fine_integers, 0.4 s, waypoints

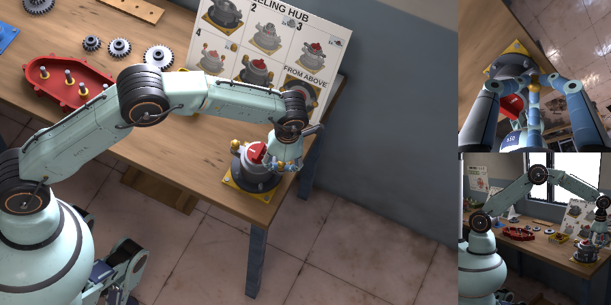R 400 -434 115, -1 0 -100, -90 -44 0, 15, tips 0 -15 146, 13 8 146, -15 8 146. Base. Camera -426 -791 1834, 40 25 -88, 54 -84 1
40023,-43379,11484,26690,-16570,-131,1550,0,-1458,14586,1281,830,14635,-1529,830,14619,0,0,0

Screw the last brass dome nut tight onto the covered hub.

40132,-43547,11284,19345,-24772,-122,142,100,546,13422,-1107,-860,12846,1017,-660,12820,18,-31,0
